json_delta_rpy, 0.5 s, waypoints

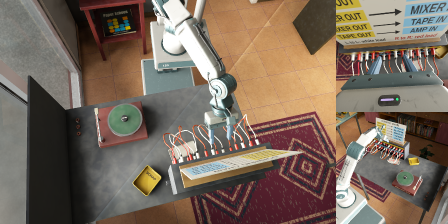R 698 72 237, 57 7 -82, 11 -99 -1, 60. Camera 882 -194 1020, -37 9 -93, 12 99 5

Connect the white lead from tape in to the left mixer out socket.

{"arm": {"position": {"x": -1.0, "y": 6.9, "z": 16.3}, "rotation": {"roll": 0.1, "pitch": 0.0, "yaw": 0.0}}}
